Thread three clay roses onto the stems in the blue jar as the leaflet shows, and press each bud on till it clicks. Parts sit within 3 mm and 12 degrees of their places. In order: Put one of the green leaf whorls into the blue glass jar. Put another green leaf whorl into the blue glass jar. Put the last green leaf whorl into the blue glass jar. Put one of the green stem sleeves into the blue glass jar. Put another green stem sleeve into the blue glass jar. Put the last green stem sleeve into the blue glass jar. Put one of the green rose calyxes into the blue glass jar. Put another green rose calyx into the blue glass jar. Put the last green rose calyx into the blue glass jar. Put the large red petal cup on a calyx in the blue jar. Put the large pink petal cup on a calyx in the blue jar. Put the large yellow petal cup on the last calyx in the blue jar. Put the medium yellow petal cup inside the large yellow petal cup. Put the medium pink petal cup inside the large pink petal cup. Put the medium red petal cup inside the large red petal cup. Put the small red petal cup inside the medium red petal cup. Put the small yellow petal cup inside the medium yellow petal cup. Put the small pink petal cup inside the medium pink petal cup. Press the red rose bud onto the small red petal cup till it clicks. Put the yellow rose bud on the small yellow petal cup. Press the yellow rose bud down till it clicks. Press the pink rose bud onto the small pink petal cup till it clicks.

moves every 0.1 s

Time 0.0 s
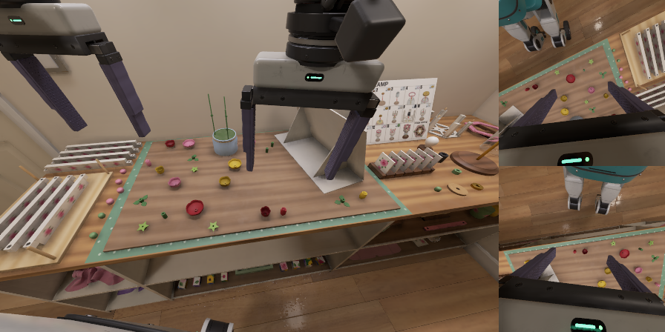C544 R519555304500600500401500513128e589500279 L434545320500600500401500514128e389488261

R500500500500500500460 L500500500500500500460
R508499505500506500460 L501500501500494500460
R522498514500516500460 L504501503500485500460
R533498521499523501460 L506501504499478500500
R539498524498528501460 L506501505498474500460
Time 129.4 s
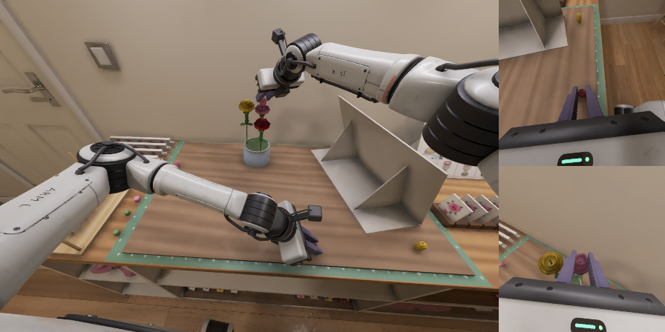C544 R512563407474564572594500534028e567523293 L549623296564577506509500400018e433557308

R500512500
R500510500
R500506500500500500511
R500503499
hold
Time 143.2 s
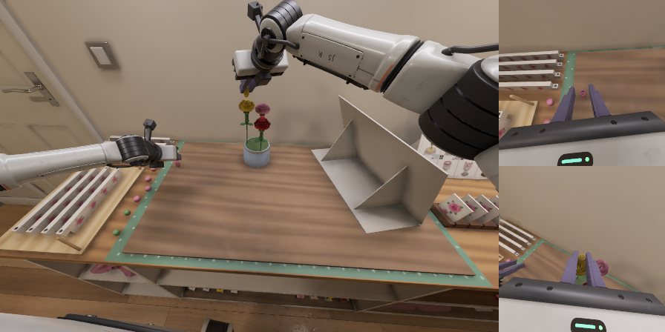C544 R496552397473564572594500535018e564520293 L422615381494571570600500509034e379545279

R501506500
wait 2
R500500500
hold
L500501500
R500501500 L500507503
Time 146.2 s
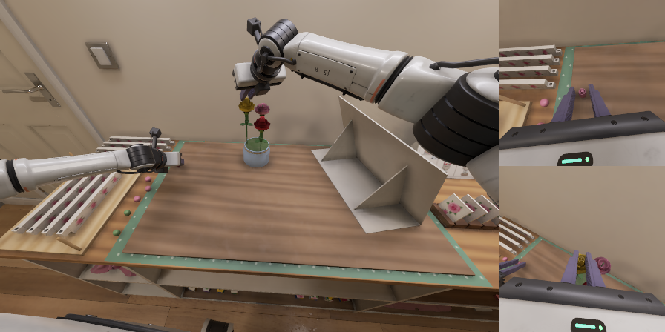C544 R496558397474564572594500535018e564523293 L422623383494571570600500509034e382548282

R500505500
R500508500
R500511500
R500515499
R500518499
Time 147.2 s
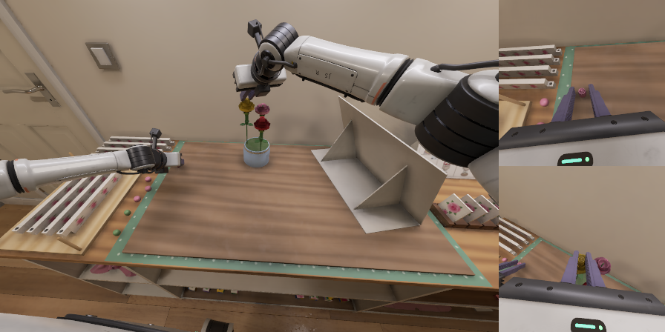C544 R496558397473564573594500535017e565523293 L422624383494571571600500509034e382548282

R499500500498500500510
hold
hold
hold
R500499500
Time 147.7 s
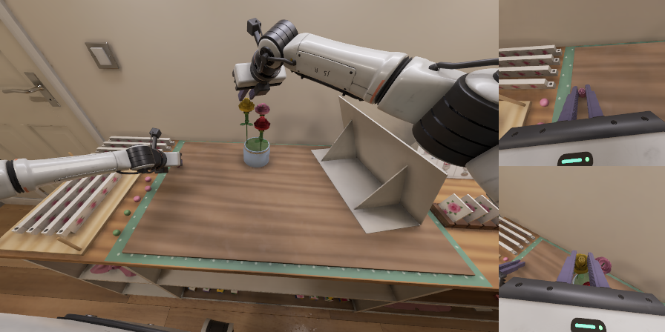C544 R496558397473564572594500535027e565523293 L422623383494571571600500509018e382548282

hold
hold
hold
R502495495 L500491500
R505490488 L501481500
R510487479500501500500e523485494 L504472501500501500500
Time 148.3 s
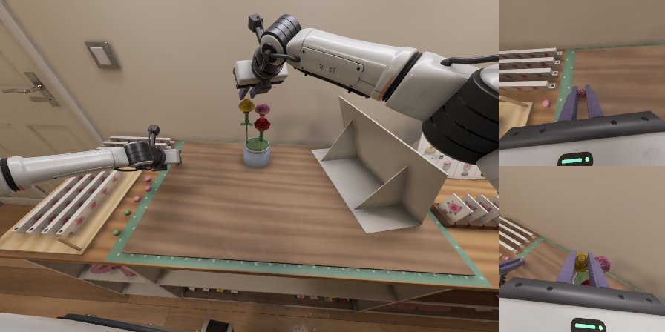C544 R497555394473564572594500535027e568522292 L422619383494570571600500509018e381547281

R514488473499502500500 L509466502
R520495467498503500500 L518461504500503500500
R525502463498504499500 L525459506500504500500
R528507462498505499500 L530460507499504500500e511485514
R528510462497505500500 L532461508500504500500e514484516
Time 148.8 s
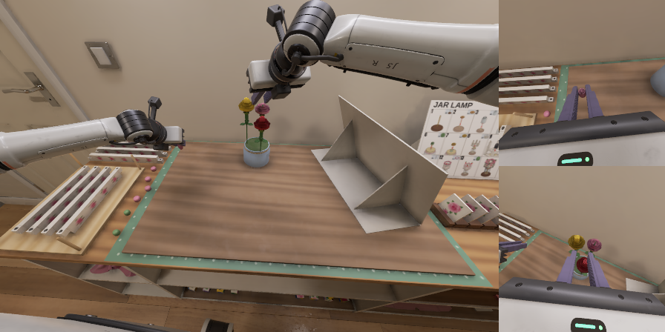C544 R508553378478565572596500529027e587515286 L431600386497571571600500504018e383540284

R529513462497505500500 L533462509500505500500e515487516
R529514462497506499500 L534463509500506500500e517485516
R529513462497506499500 L535463509500506500500e517485515
R529513463497506499500 L535463508500506500500
R528513464497505499500 L536464509501505500500
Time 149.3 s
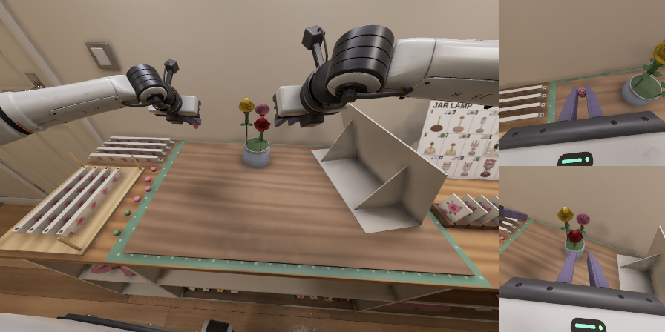C544 R526560355487568572598500518027e604514277 L452577391505571570600500492018e393532293

R527514465497504499500 L537466509501505500500
R524512469497504500500 L538467510500506500500
R520510475498503500500 L540469510500506500500
R514507482e512500487 L542473510501506500500
R510505487 L543475511501506500500
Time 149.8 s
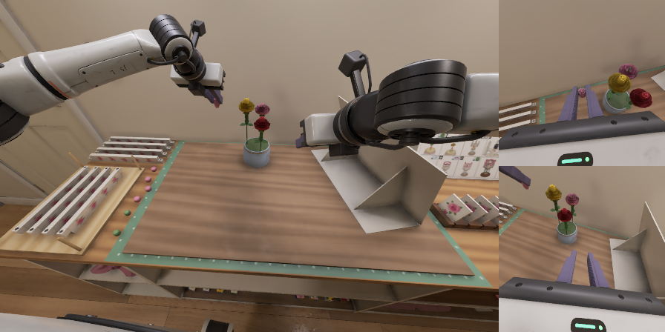C544 R538566340491570571599500512027e615516268 L474559397513571569598500482018e408525303

R505502493 L544478511501506500500e538486512
L546480511501505499500
L547483512501505499500
L548486512500505500500
L548493512501505500500
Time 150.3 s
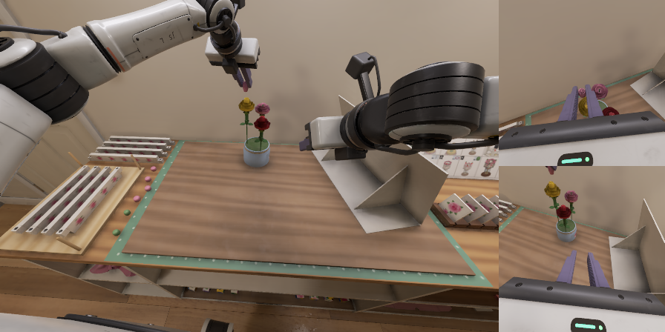C544 R539566338491571570599500512027e616516267 L500549403520571567596500471018e433519308

L545502511501504500500
L529517508501503500500
L512528504501502500500
L502528502
L500520500
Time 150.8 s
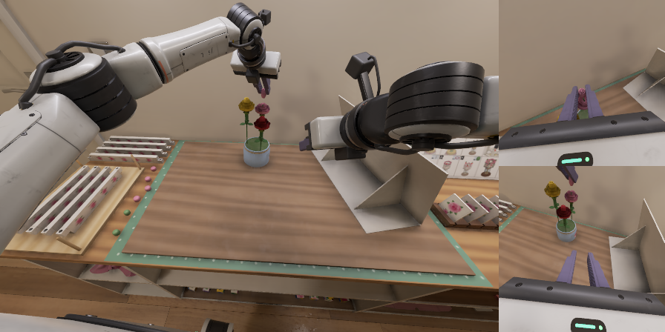C544 R539566338491571570599500512027e616516267 L514558407524570567594500467018e445524310

L500511499
L499505500
L499503500
hold
hold
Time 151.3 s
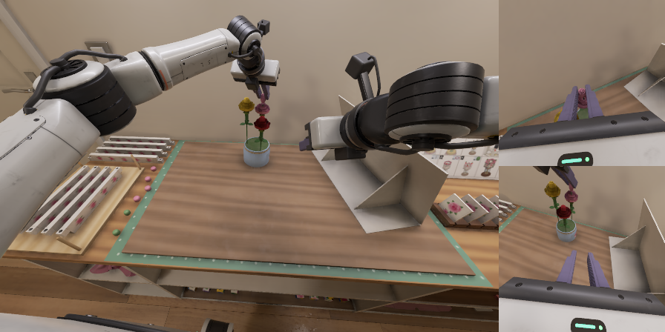C544 R539566338491571570599500512027e616516267 L513561407524570567594500467018e444525310

hold
L500501500
L500503500
L500504500
L500504500
L500504500
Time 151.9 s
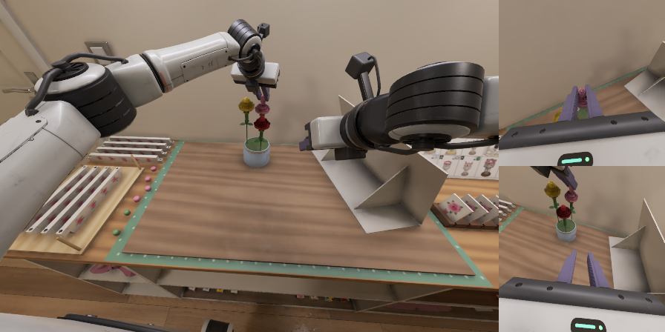C544 R539566338491571570599500512027e616516267 L514563407524570567594500467018e444526310

L500504500
hold
hold
hold
L500502500
L500504500500500500510
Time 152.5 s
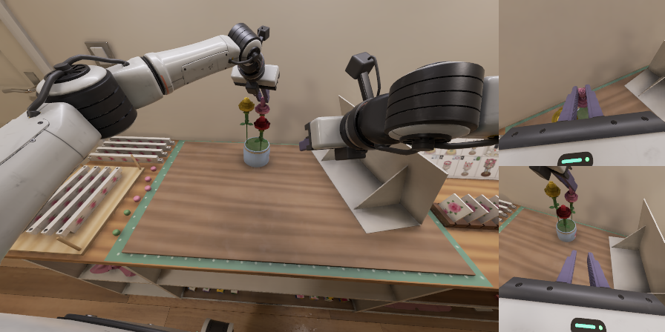C544 R539566338491571570599500512027e616516267 L514564407523570567594500467018e444527310

L500503500500500500504
L500501500
hold
hold
L500500501
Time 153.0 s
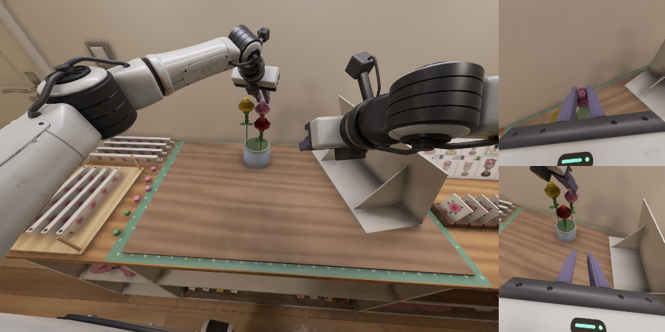C544 R539566338491571570599500512027e616516267 L514565407523570567594500467022e444527310

L500500501500500500487
L501500501
hold
hold
hold
L501502500
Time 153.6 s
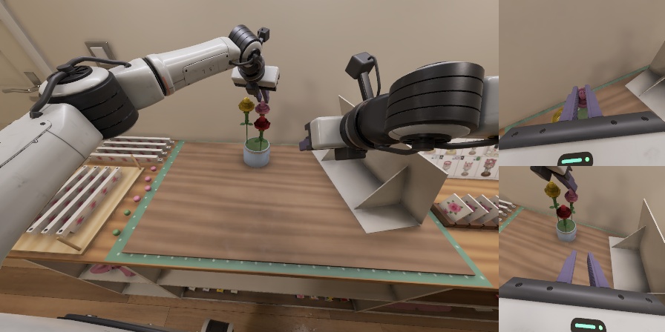C544 R539566338491571570599500512027e616516267 L514565407523571567594500467017e444527310

L501505500
L500508499
L500511499
L500515499
L500518499
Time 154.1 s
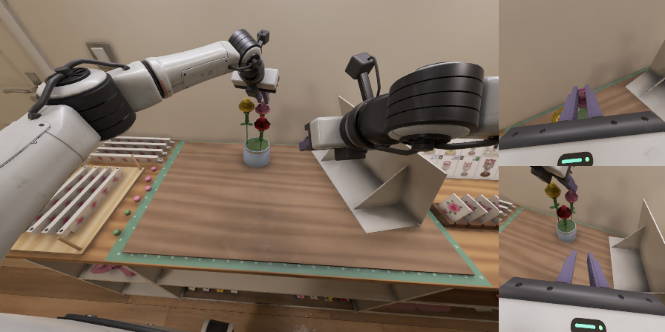C544 R539566338491570570599500512027e616516267 L514565408524568569594501467017e443528311

hold
hold
hold
L501512500
L501507500
L501503500
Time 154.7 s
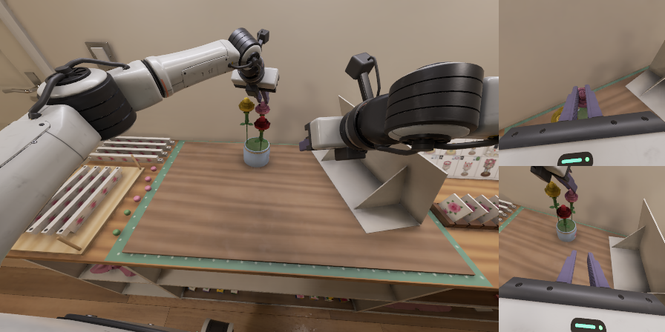C544 R539566338491571570599500512027e616516267 L514565407524570568594500467017e443527311

L501500501498500500510
hold
hold
hold
hold
hold
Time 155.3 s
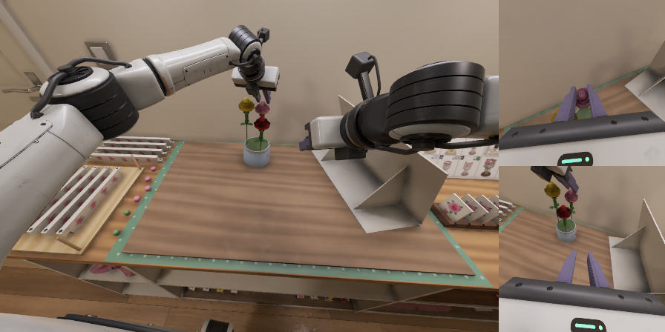C544 R539566338491571570599500512027e616516267 L514565407524571567594500467027e444527310

L498494494
L495486487
L491478480
L490474473
L488471467
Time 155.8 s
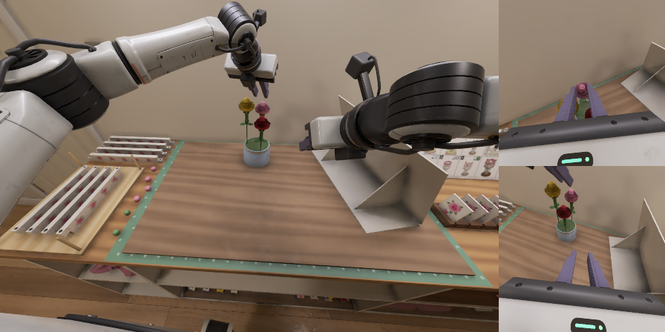C544 R539566338491571570599500512027e616516267 L510555397524570567594500467027e435522309

L486469463
L486468461
L486468460
L486468460e478480488
L485470462e480480487
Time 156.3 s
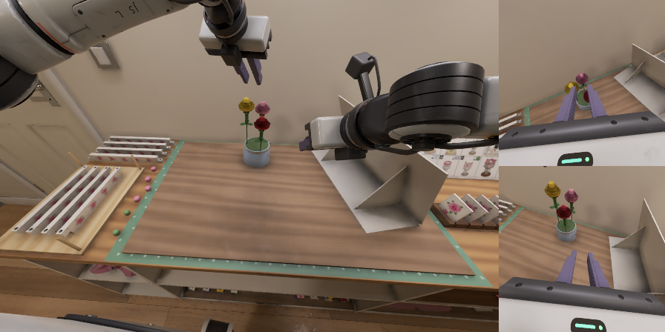C544 R539566338491571570599500513027e616516267 L502537375524570568594500467027e420513304

L487474466
L490478471
L493483479
L495488486
L497494493
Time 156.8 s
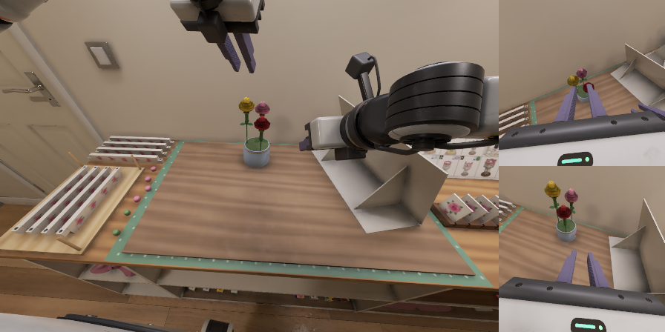C544 R539566338491571570599500512027e616516267 L498527363524570567594500467027e414506299

hold
hold
hold
hold
hold
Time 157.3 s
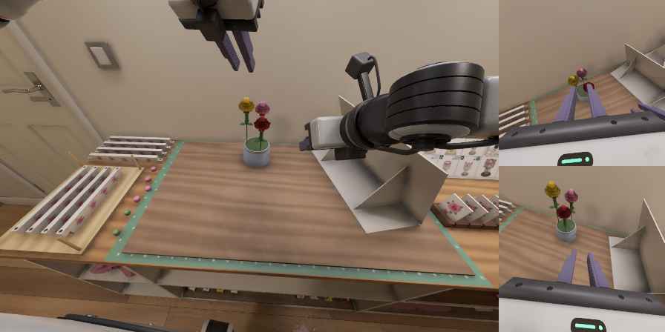C544 R539566338491571570599500512027e616516267 L498527363524571567594500467027e414506299

hold
hold
hold
hold
hold
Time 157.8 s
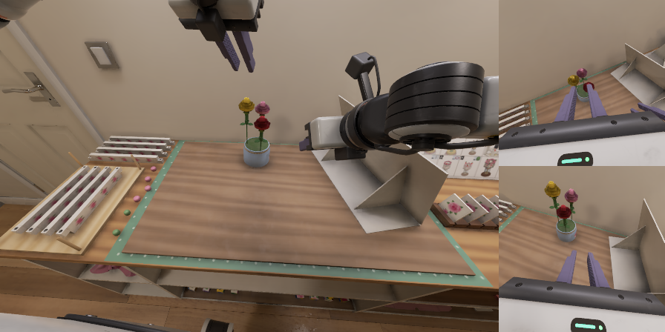C544 R539566338491571570599500512027e616516267 L498527363524571567594500467027e414506299

done
